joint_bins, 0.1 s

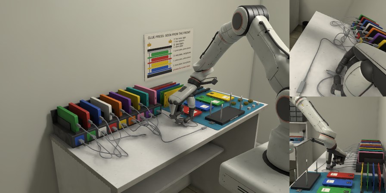R joints 18 47 85 -116 -82 87, 612 -42 6, -16 7 -99, 19 98 4, 0, tips 24 50 154, 26 78 157, 9 64 91, -14 60 81, -31 59 73. Torso joints 518. Base. Camera -288 748 572, 79 -51 -34, -55 -84 -2

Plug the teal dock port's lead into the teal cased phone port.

128 127 130 129 130 122 10 128 128 128 128 130 128 128 128 130 128 127 131 128 127 129 128 128 128 128
